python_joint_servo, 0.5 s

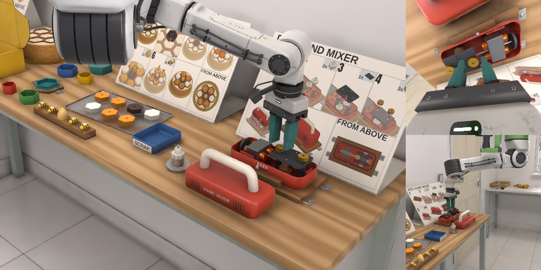R joints -43 83 109 112 103 75 119, 817 -43 101, 0 0 -100, 18 98 0, 36. Torso joints 531. Base. Camera -162 -635 722, 67 57 -48, 66 -75 3
arm.servo_j([-0.754, 1.457, 1.902, 1.955, 1.805, 1.309, 2.077])
arm.gripper.move(0.036)
torso.move(0.531)
base.move(0.000, 0.000, 0.000)

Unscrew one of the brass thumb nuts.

arm.servo_j([-0.734, 1.482, 1.964, 1.942, 1.811, 1.238, 2.585])
arm.gripper.move(0.000)
